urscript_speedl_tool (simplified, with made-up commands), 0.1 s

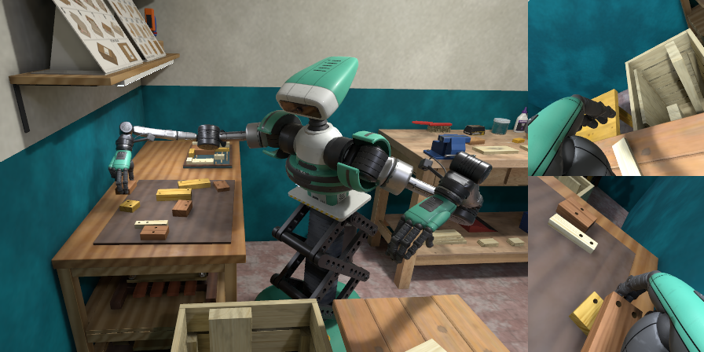R -518 555 1218, 1 100 1, 4 1 -100, 78, tips 15 1 125, 23 93 126, 6 93 125, -10 42 56, -22 42 51. L 355 449 674, -1 100 -1, 92 2 38, 96, tips 15 12 123, 21 -106 124, 4 -106 125, -13 -107 122, -28 -104 102. Base. Camera 649, 1 38 92, 100 -3 0

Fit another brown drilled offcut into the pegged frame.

right: speedl(in_tool([0.000, 0.000, 0.000, 0.00, 0.00, 0.00]), a=5)
right: rq_move(88)
right: set_thumb([0.000, 0.000, 0.000])
right: set_index([0.000, 0.000, 0.000])
right: set_middle([0.000, 0.000, 0.000])
right: set_ring([0.000, 0.000, 0.000])
right: set_little([0.000, 0.000, 0.000])
left: speedl(in_tool([0.000, 0.000, 0.000, 0.00, 0.00, 0.00]), a=5)
left: rq_move(0)
left: set_thumb([0.000, 0.000, 0.000])
left: set_index([0.000, 0.000, 0.000])
left: set_middle([0.000, 0.000, 0.000])
left: set_ring([0.000, 0.000, 0.000])
left: set_little([0.000, 0.000, 0.000])
set_base([0.017, -0.063, -0.57])
